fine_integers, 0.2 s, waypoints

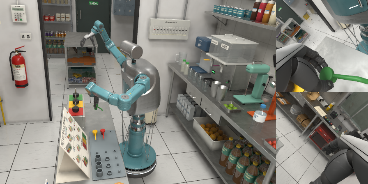R 403 -408 487, 0 0 -100, 100 0 0, 96, tips 15 -12 123, 21 106 124, 4 106 125. L 438 152 159, -1 0 -100, 33 95 0, 29, tips 15 -23 125, 24 -67 126, 7 -66 125. Base. Camera 731 1739 1039, -34 -84 -42, -94 34 8
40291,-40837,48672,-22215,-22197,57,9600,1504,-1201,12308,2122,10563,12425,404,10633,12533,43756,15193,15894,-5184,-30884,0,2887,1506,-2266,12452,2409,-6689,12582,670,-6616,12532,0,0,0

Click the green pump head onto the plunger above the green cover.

40291,-40841,48674,-22211,-22196,44,9600,1500,-1198,12308,2123,10560,12426,403,10630,12534,46071,10636,17894,-2473,-31219,13,1388,1811,-5032,11644,2190,-5226,12163,528,-5354,12040,-14,-9,-2
